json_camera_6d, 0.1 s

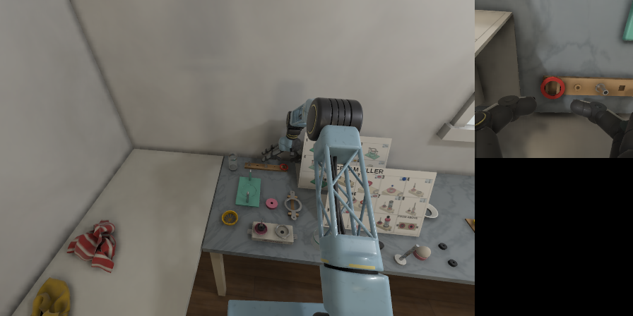R 272 15 1224, -3 71 70, -99 -11 7, 48, tips 0 -37 158, 30 125 157, 0 35 160, -30 124 157. Base. Camera 1737, 0 -73 -68
{"arm": {"position": [0.272, 0.015, 1.224], "rotation": [-0.130, 0.696, -0.706, -0.991, -0.114, 0.070], "gripper": 0.048, "thumb": [0.000, -0.037, 0.158], "index": [0.030, 0.125, 0.157], "middle": [0.000, 0.035, 0.160], "ring": [-0.030, 0.124, 0.157]}, "base": [0.000, 0.000, 0.000]}

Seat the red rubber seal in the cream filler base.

{"arm": {"position": [0.270, 0.032, 1.240], "rotation": [-0.131, 0.695, -0.707, -0.991, -0.114, 0.071], "gripper": 0.048, "thumb": [0.000, -0.037, 0.157], "index": [0.030, 0.124, 0.158], "middle": [0.000, 0.034, 0.160], "ring": [-0.030, 0.124, 0.157]}, "base": [0.000, 0.000, 0.000]}
